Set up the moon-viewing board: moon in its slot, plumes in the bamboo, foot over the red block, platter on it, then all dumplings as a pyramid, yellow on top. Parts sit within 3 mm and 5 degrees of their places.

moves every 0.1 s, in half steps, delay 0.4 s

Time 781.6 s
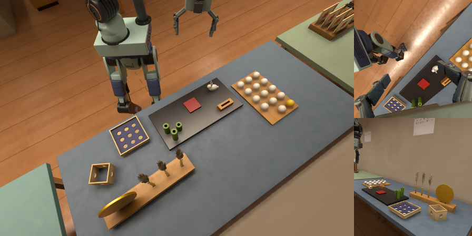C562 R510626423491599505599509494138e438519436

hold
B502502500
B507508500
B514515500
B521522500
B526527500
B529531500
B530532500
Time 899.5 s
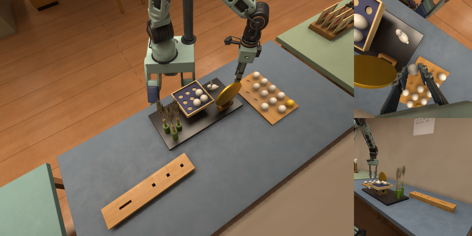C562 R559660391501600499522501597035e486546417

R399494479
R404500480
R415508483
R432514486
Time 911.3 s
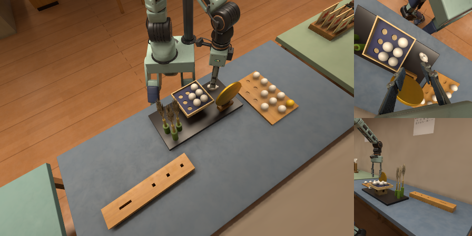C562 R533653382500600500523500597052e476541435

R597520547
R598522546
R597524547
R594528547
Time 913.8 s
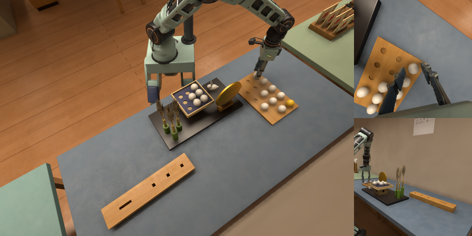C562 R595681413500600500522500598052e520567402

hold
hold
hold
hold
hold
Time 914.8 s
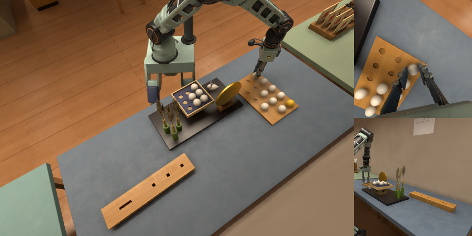C562 R595683413500600500521500598035e520567402

R422454452
R414462448e417458503
R411468446501502502500e419462507
R409472447
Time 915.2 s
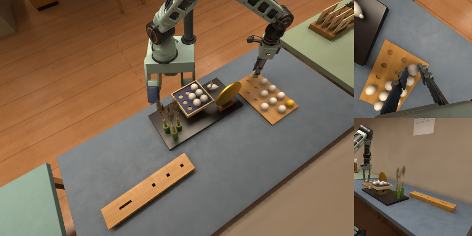C562 R590675409501600499521500598035e515563403

R408476449
R407478450
R408478449
R410474448
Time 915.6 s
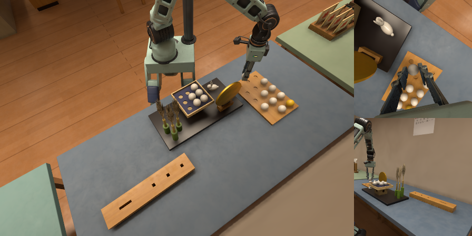C562 R571667397501600500522500598035e496553404

R411470446
R414464443501502502500
R417462441
R419462440
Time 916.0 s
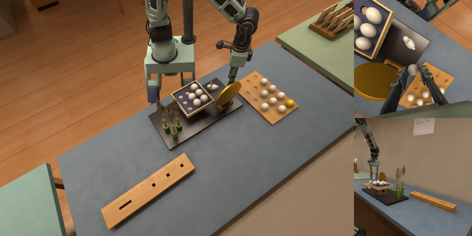C562 R550662386501600500522500598035e482546413

R417464441
R417470441
R413484442
R412502447
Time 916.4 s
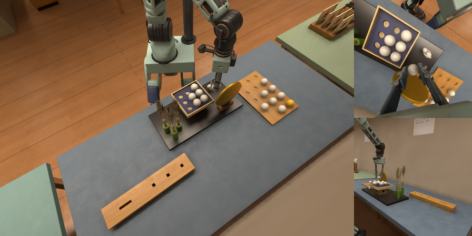C562 R531654373501600500523499597035e474542425

R426522459
R445536473
R466538484
R484534494
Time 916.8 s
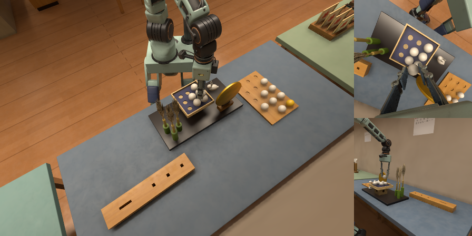C562 R512649360501600500523499597035e472541429

R496526498
R500518500
R500510500
R500504500
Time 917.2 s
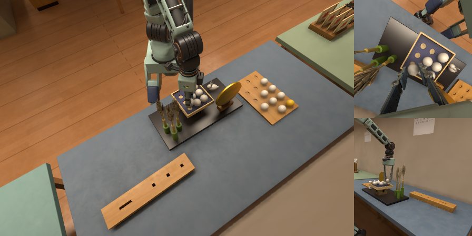C562 R502656355500600500523500597035e469542424

hold
hold
hold
R500508500
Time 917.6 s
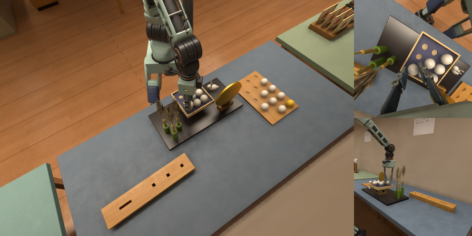C562 R501659355500600500523500597035e468543422

R500516500500502500500
R500516500
R500512500
R500508500
R498504501500500500510
R498502501500500500507
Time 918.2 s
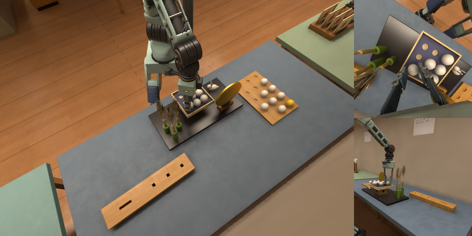C562 R501661355500600500524500597035e468543420

hold
hold
R500496500
R500482500
